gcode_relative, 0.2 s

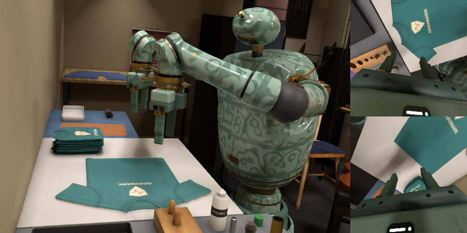R 515 -105 185, -1 -1 -100, 75 66 -1, 62. L 579 210 188, 0 0 -100, -75 -66 0, 62. Base. Camera 975 939 443, -49 -84 -24, -87 48 9

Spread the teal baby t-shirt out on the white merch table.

T1 G91 G1 X14.7 Y0.1 Z-14.3 A0.3 B-0.1 C-7.0 S57.0
T2 G91 G1 X15.9 Y-4.7 Z-14.1 A-0.1 B-0.6 C-6.4 S57.0
